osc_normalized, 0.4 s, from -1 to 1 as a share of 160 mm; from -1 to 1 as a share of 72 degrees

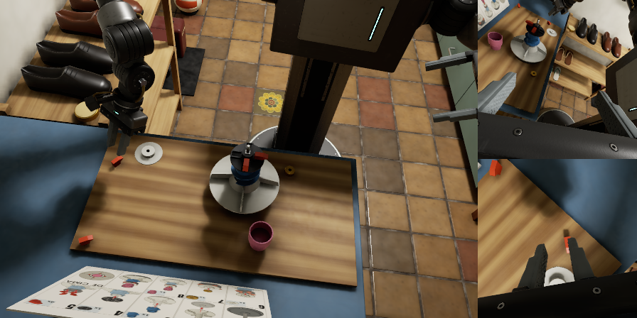R 510 -497 940, 41 -23 -88, -49 -87 0, 30. L 374 189 1182, 4 -87 -49, -96 -17 22, 110. Base. Camera 997 -116 1743, -54 -8 -84, -21 98 5

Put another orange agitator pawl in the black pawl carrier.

[-0.005, -0.074, -0.202, 0.000, 0.003, -0.020, 0.46, 0.000, 0.000, 0.000, 0.000, 0.000, 0.000, -1.00, 0.000, 0.000, 0.000]
